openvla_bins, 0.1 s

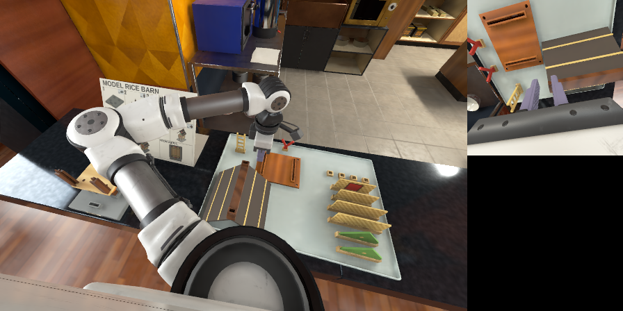R 90 -4 601, -1 61 79, -24 76 -60, 24. Base. Head 8 52. Camera 650, 0 -61 -79

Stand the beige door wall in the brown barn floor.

147 132 128 128 128 128 55 128 128 128 128 128
